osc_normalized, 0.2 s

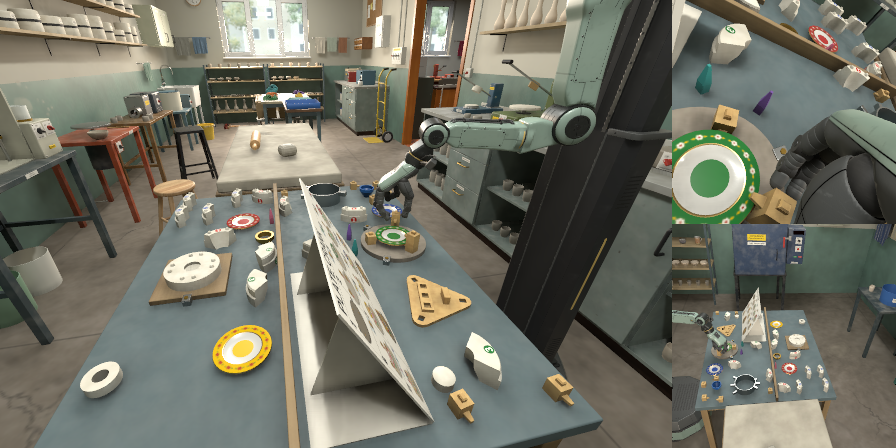R 442 -94 69, -16 7 -98, 89 -42 -18, 35, tips 19 29 148, 31 83 150, 9 83 150, -13 51 69. Base. Camera 794 705 501, -17 -86 -48, -98 20 -1

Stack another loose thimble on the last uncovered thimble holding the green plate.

[0.000, 0.000, 0.126, 0.000, 0.000, 0.000, 0.23, 0.000, 0.000, 0.000, 0.000, 0.000, 0.000, 0.000, 0.000, 0.000, 0.000, 0.002, 0.011, 0.000, 0.000, 0.000]
